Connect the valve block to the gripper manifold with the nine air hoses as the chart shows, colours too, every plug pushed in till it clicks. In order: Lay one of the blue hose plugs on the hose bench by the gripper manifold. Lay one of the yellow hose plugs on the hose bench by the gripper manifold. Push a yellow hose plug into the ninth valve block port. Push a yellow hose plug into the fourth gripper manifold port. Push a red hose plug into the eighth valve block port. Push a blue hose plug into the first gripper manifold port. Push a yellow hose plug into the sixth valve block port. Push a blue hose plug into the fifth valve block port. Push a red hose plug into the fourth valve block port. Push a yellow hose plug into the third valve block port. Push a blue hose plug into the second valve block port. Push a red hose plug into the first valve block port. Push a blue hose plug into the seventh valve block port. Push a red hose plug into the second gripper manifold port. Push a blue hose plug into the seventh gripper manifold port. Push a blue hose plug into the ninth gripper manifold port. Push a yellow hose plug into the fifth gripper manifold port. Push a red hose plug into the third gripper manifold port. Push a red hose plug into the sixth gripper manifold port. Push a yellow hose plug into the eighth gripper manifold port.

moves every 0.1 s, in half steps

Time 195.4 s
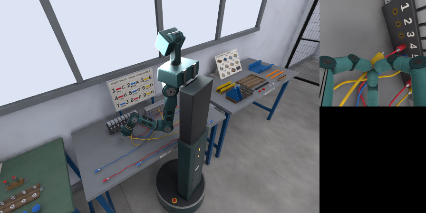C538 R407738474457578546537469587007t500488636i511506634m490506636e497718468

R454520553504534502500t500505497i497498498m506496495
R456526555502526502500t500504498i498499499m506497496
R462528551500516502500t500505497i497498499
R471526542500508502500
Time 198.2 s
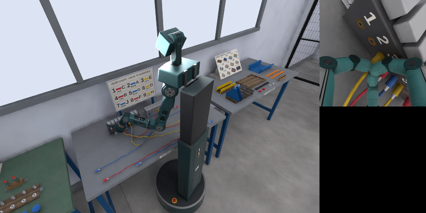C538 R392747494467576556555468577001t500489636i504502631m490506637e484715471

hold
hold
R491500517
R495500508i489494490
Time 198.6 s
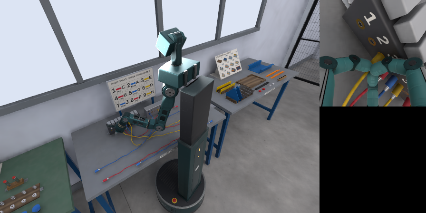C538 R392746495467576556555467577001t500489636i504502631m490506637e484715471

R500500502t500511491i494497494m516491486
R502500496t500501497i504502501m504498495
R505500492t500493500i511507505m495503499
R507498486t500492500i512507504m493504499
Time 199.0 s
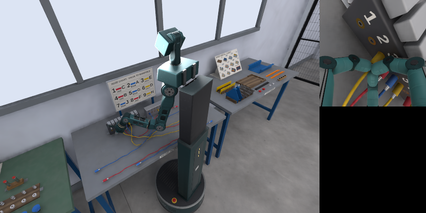C538 R392746494467575557556467576003t500488636i506503632m490506637e485715471

R512490479t500492501m492505500
R514480473500498500500t500497500i504502501m493504501
R509466461500488500500i501501501m497502501
R504462448500478498500t500501500m500500501
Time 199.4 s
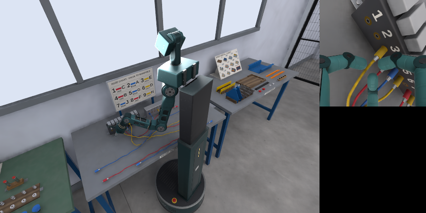C538 R395742488464575555553468578023t500480636i516509636m482510636e487716469

R496474444498472498500
R490490439496466498500m502499500
R488500439498464498500
R488502437498464498500
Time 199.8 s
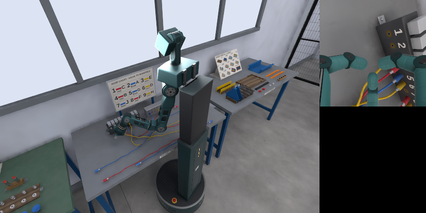C538 R393739474453576544532468589021t500481636i516509636m483510636e486716468

R490504439498464498500
R488504439498462498500
R488504439498462496500
R488504439498464496500
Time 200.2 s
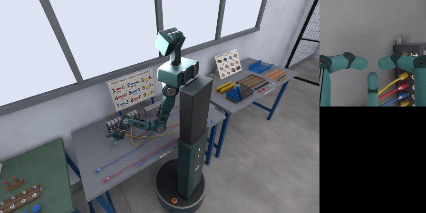C538 R390740460444578529505468595021t500481636i516509636m484509636e484715467

R488504439498464496500
R488504439498464498500
R488504439498464498500
R488504441498464496500
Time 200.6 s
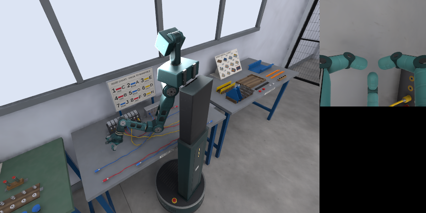C538 R387741446440579513479469593021t500481636i516509636m484509636e479714465

R488504441498464496500
R488504439498464496500
R486504439498462496500
R486504439500462498500
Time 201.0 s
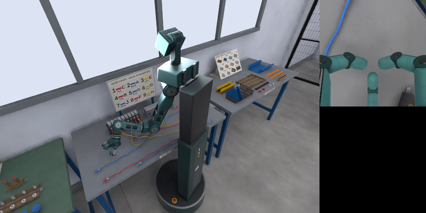C538 R385742432441581496453471583021t500481636i516509636m484509636e472710462

R488504439500464498500
R486504439500464496500
R484510439500464496500
R482516441500466498500
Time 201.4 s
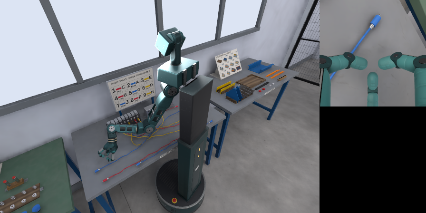C538 R382743418446582481432471567021t500481636i516509636m484509636e463705458

R481524451500472498500
R481528461500480498500
R484526475500490498500
R491522487500496500500
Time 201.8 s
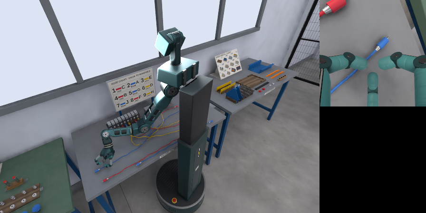C538 R378749409451583473422472555021t500481636i516509636m484509636e455699454

R496514496
hold
hold
hold
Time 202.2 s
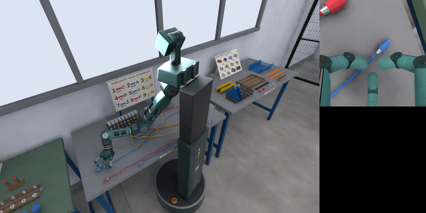C538 R377751408451583472421472555021t500481636i516509636m484509636e455699453

R492502497500502500500
R486502493500504500500
R483504489500504500500
R481506489500504500500
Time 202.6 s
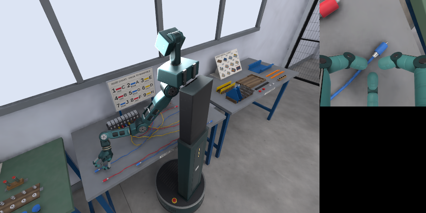C538 R374751406451583474423472557021t500481636i516509636m484509636e452697452

R479508488500504500500
R481510491500506500500
R485512491
R488512493500502500500
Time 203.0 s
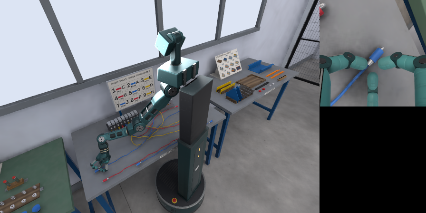C538 R370754404450583475424472559021t500481636i516509636m484509636e448692450

R490510495500502500500
R492510495
R496510498
R496508498
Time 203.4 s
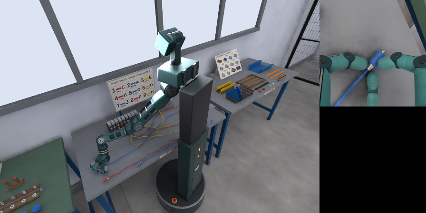C538 R369756404450583476425472560021t500481636i516509636m484509636e446689449

R496506498
hold
R500506500
hold
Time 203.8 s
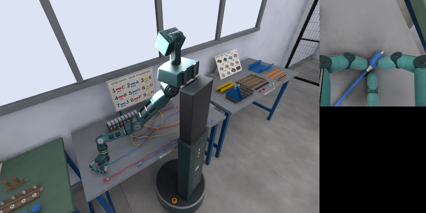C538 R368756403449583476425472560020t500481636i516509636m484509636e445688448

hold
Rt500502500i498499500m502499500
Rt500504500i496497500m504498500
Rt500504500
Rt500504501i499500500m504498501
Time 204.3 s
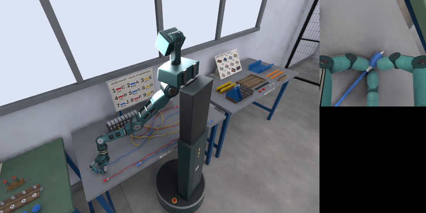C538 R368756403449583476425472560015t500484636i514508637m487508636e445688448

R502506500t500499500m504498500
Rm504498500
R500506502m504497500
Rt500501500m501500500
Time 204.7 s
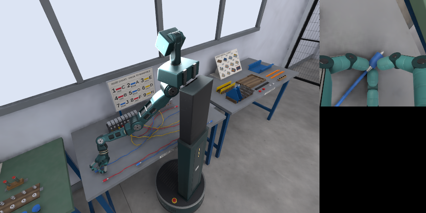C538 R368756403449583476425472560013t500484636i515509636m490506637e445688448

Rt500503498i497498498m503499497
Rt500504498i495497497m504498496
hold
hold
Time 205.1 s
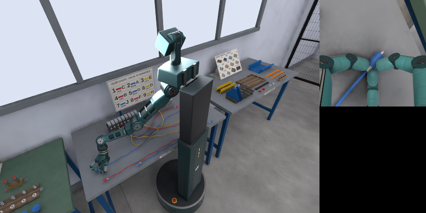C538 R368756403449583475425472560011t500484636i513507634m491505636e445688448

R500506500t500504498i498499500
Ri498499500m505497496
Rt500505497i498499500
hold
hold
